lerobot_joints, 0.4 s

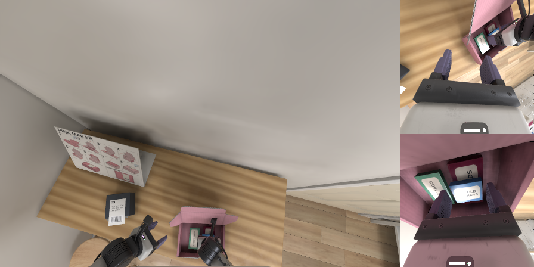R joints -34 7 -43 93 -20 -65 52, 28 -38 48, -1 0 -100, -5 -100 0, 72. L joints -46 43 -29 128 21 -37 -4, 86 170 205, 22 -52 -83, -69 -68 24, 60. Torso joints 734. Base. Head 0 69. Camera 216 0 977, 36 0 -93, 0 -100 0
{"right_j1.pos": -33.7, "right_j2.pos": 6.5, "right_j3.pos": -42.6, "right_j4.pos": 93.0, "right_j5.pos": -19.6, "right_j6.pos": -64.9, "right_j7.pos": 51.5, "right_grip.pos": 77, "left_j1.pos": -46.0, "left_j2.pos": 43.1, "left_j3.pos": -29.3, "left_j4.pos": 128.1, "left_j5.pos": 21.0, "left_j6.pos": -37.1, "left_j7.pos": -3.5, "left_grip.pos": 64, "t1.pos": 733.7, "forward.pos": 0.0, "left.pos": 0.0, "turn_left.pos": 0.0, "pan.pos": 0.0, "tilt.pos": 68.8}

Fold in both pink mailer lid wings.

{"right_j1.pos": -38.1, "right_j2.pos": 13.9, "right_j3.pos": -44.8, "right_j4.pos": 111.8, "right_j5.pos": -17.2, "right_j6.pos": -74.1, "right_j7.pos": 45.8, "right_grip.pos": 77, "left_j1.pos": -44.6, "left_j2.pos": 42.4, "left_j3.pos": -30.6, "left_j4.pos": 127.2, "left_j5.pos": 22.7, "left_j6.pos": -33.1, "left_j7.pos": -4.3, "left_grip.pos": 64, "t1.pos": 734.3, "forward.pos": 0.0, "left.pos": -0.1, "turn_left.pos": 0.0, "pan.pos": -0.1, "tilt.pos": 68.8}
